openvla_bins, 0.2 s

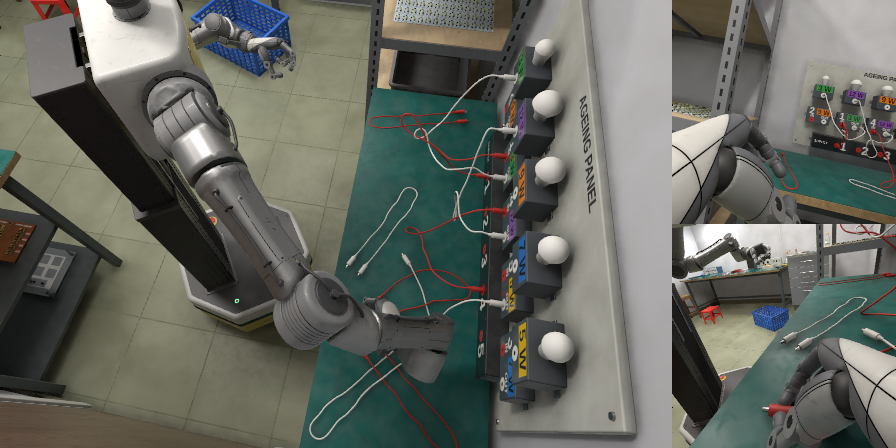R 55 243 1067, -65 27 71, 12 -89 44, 0, tips 18 39 122, 19 60 123, 7 48 69, -11 45 61. L -152 -464 1272, 49 86 14, -85 44 28, 11, tips 17 -32 122, 18 -70 124, 7 -47 80, -11 -44 71. Base. Camera 1868, -2 -45 -90

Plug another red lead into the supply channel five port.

128 126 122 128 129 127 1 126 120 134 126 135 135 128 128 128 128 129 128 128 128 128 128 128 128 27 128 128 128 128 128 128 128 128 128 128 128 128 128 128 128
